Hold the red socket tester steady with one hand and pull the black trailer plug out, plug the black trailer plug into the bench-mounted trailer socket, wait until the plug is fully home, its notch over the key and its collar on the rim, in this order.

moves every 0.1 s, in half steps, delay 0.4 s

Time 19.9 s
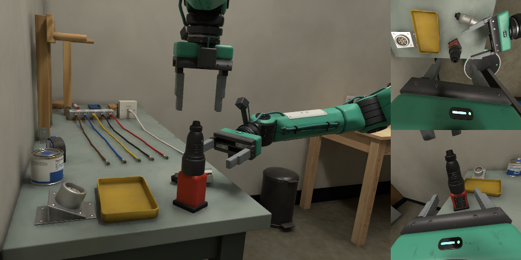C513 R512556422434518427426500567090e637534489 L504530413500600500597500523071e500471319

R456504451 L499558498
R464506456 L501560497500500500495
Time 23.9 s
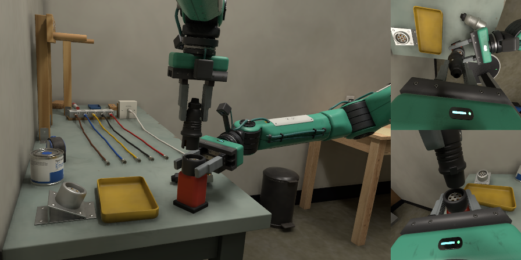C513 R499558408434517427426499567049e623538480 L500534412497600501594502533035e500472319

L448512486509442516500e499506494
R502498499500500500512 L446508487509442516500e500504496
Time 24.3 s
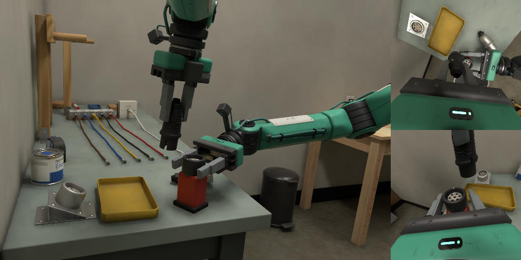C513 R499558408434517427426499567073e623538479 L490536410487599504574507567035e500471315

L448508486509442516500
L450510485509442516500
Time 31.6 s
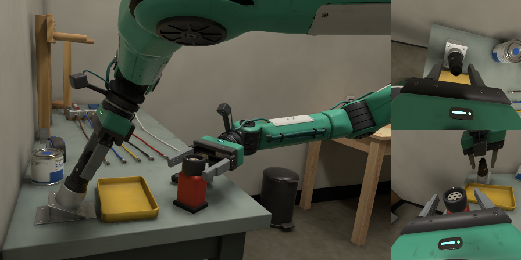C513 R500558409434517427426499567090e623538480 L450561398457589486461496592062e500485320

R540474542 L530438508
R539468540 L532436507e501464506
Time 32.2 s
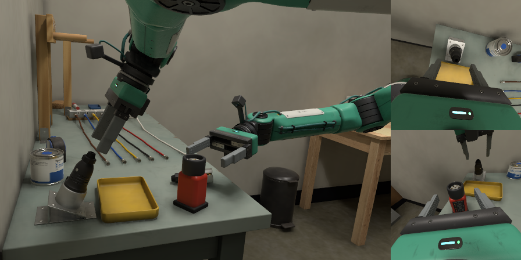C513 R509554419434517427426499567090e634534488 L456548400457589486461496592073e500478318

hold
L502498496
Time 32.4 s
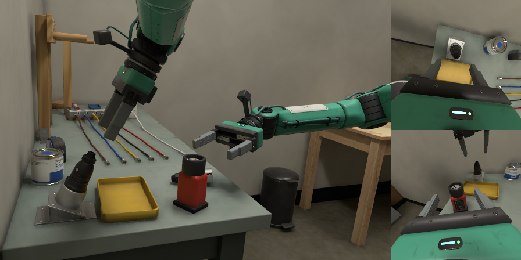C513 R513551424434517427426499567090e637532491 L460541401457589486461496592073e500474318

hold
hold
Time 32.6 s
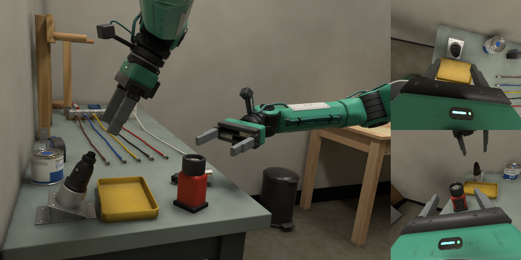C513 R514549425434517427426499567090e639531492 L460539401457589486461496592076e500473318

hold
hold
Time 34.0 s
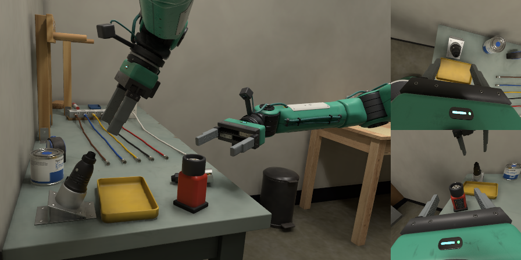C513 R514549425434517427426499567090e639531492 L461539401457589486461496592076e500473318

hold
hold
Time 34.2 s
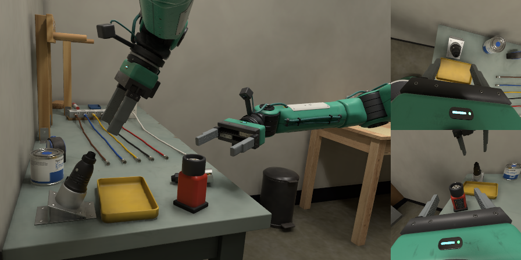C513 R514549425434517427426499567090e639531492 L461539401457589486461496592076e500473318

done
